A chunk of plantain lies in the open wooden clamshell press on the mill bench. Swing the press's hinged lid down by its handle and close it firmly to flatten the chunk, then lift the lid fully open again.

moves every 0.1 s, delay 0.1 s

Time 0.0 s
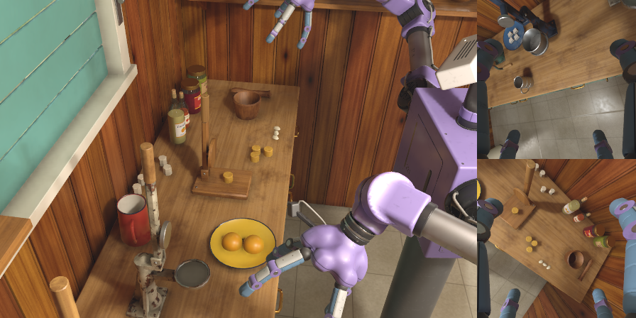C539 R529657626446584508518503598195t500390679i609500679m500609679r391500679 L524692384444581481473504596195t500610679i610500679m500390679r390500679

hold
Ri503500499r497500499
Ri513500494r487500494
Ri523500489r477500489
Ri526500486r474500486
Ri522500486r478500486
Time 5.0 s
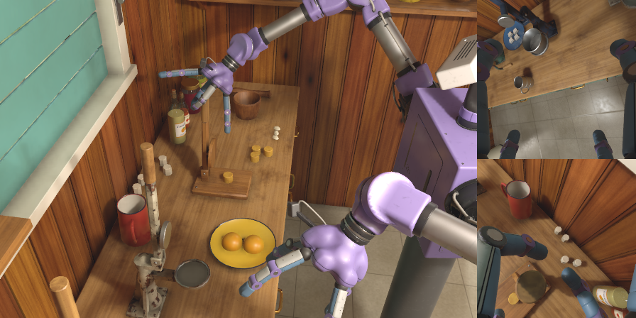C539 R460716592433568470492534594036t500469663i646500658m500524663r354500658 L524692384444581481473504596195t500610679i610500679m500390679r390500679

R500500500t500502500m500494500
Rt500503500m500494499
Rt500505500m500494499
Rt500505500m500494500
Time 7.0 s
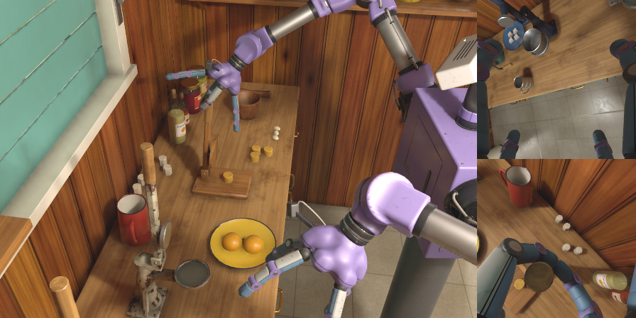C539 R469716592437574478498527596000t500489664i644500659m500506663r356500659 L524692384444581481473504596195t500610679i610500679m500390679r390500679

R533505496505502494500t500519483i492500506m500476476r508500506
R535506496506502494500t500517485i492500506m500480479r508500506
R537508496506503493500t500512489i492500505m500485485r508500505
R540512495506503493500t500508492i492500505m500491490r508500505
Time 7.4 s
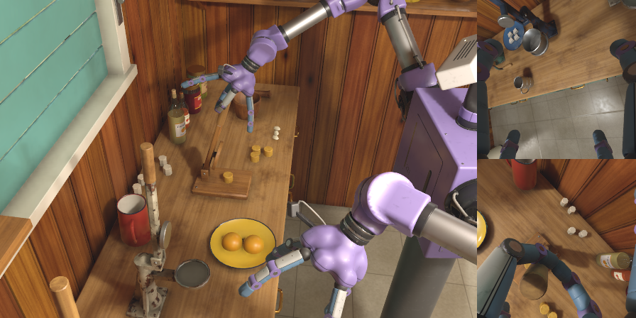C539 R483718591442581487504519598000t500490663i634500667m500503661r366500667 L524692384444581481473504596195t500610679i610500679m500390679r390500679

R543516495507504493500t500503496i492500505m500497496r508500505
R546521495508504492500t500500498i492500505m500502499r508500505
R549527495509505492500t500502497i492500504m500499498r508500504
R550533496510506492500i496500502m500499497r504500502
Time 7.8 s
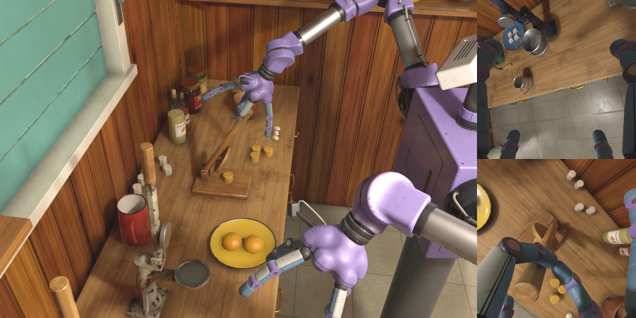C539 R500725590450587499512508599000t500488663i624500673m500505661r376500673 L524692384444581481473504596195t500610679i610500679m500390679r390500679

R548537498510506492500t500499499i508500495m500504500r492500495
R544540497509506493500t500494501i520500487m500511502r480500487
R541544496507506494500t500492501i517500489m500514503r483500489
R537547495506505495500t500493503i513500491m500510503r487500490
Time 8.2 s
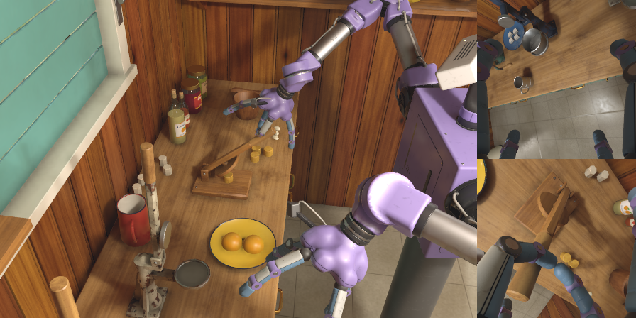C539 R519740589458590515521494598005t500487661i634500667m500511661r366500667 L524692384444581481473504596195t500610679i610500679m500390679r390500679

R531548495504504495500i508500494r492500494
R526547495503503495500i506500495m500501501r494500495
R521544497502502496500t500495505m500499500r496500497
R517540497501502497500t500496506i502500498
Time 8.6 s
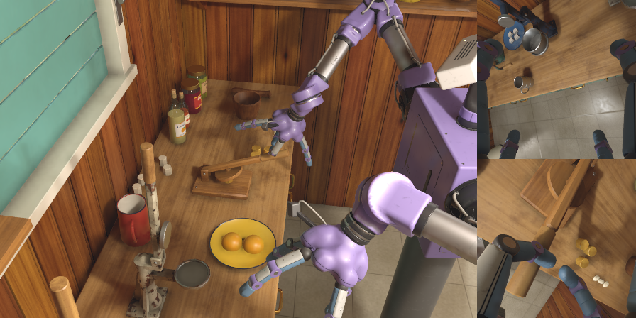C539 R531759588464591521526488596013t500485660i644500659m500518663r356500659 L524692384444581481473504596195t500610679i610500679m500390679r390500679

R513536498t500495506
R512536500t500493508m500499500
R512538501501501497500t500490510
R513539503t500488514m500499500
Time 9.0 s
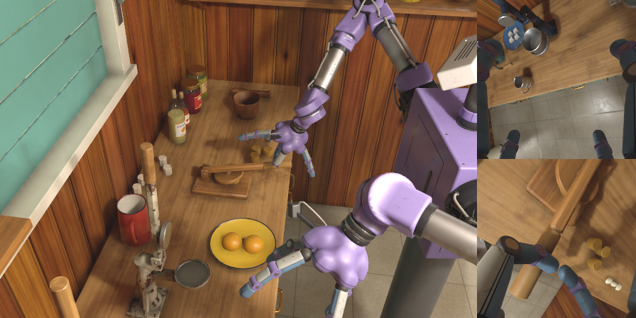C539 R533769586464591520528490595007t500490656i646500657m500517663r354500658 L524692383444581481473504596195t500610679i610500679m500390679r390500679

R506530503502500498500t500489510
R504520501
R502516501
R502514501
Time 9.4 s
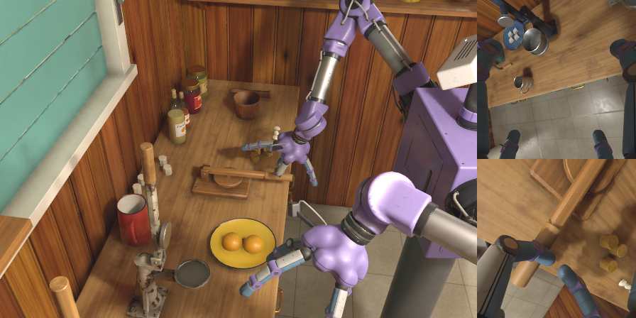C539 R536780587466592521529489595012t500484664i646500657m500516663r354500658 L524692384445581481473504596195t500610679i610500679m500390679r390500679

R502512501500500498500
R503512503
R503511503t500488509
Rt500487510
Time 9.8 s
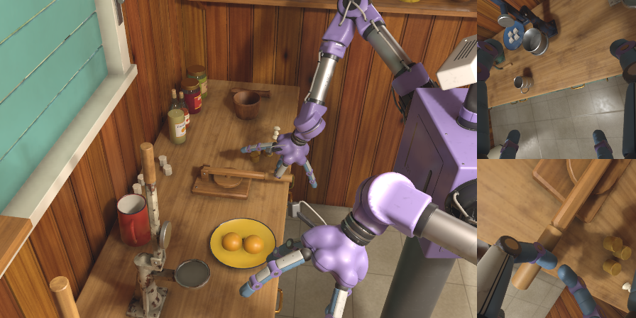C539 R535781586466592519529491595009t500488660i646500657m500516663r354500658 L524692384444581481473504596195t500610679i610500679m500390679r390500679

Rt500486510
Rt500484511
R504508504t500471511m500510500
R503501503503500499500t500463511m500516500
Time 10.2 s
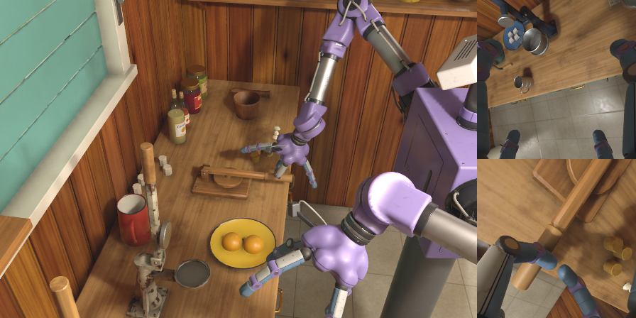C539 R535781586466592519529491595009t500488660i646500657m500517663r354500658 L524692384444581481473504596195t500610679i610500679m500390679r390500679

R502497500502499500500t500459510
R501497494500498500500t500464509
R500501493499499499500t500477506
R498501493498499500500t500509497
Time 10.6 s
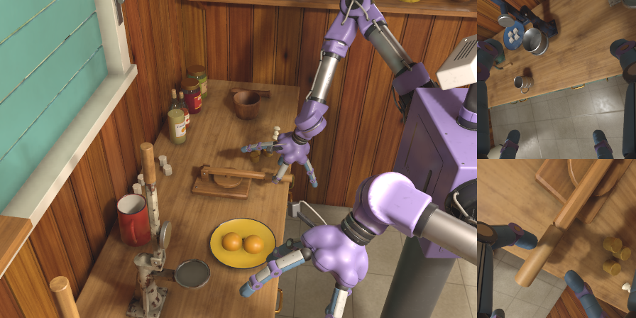C539 R536780584466592518528492596065t500447668i646500657m500532663r354500658 L524692384444581481473504596195t500610679i610500679m500390679r390500679

R498503492497498500500t500520495
R498507493496499500500t500519495
R497512495497499500500
R498517497498500500500
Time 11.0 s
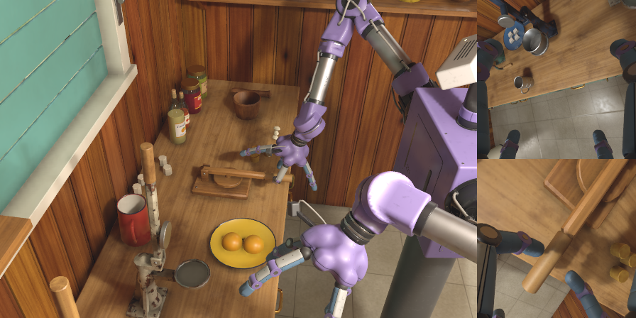C539 R535782581466593513526496596048t500465664i646500657m500532663r354500658 L524692384444581480473504596195t500610679i610500679m500390679r390500679

R500521499498500500500t500501499
R499522499498500500500
R500520501499501499500t500509500m500490500
R501516504501502499500t500511500m500488500
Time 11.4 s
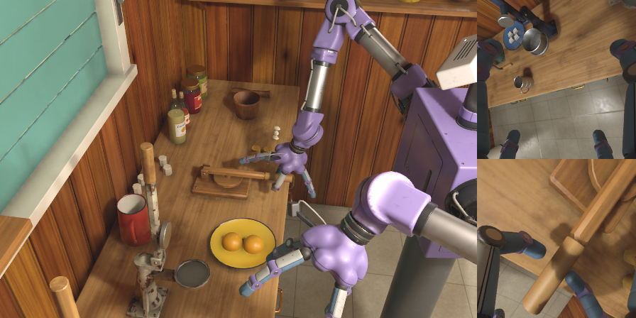C539 R534791581466593511526498596046t500467663i646500657m500532663r354500658 L524692384444581481473504596195t500610679i610500679m500390679r390500679

R501511507503502499500m500488500
R503507509504501499500t500508500m500496500
R502503508503501500500t500505498i498500502m500494496r502500502
R502501505t500503500i501500500m500496500r499500500
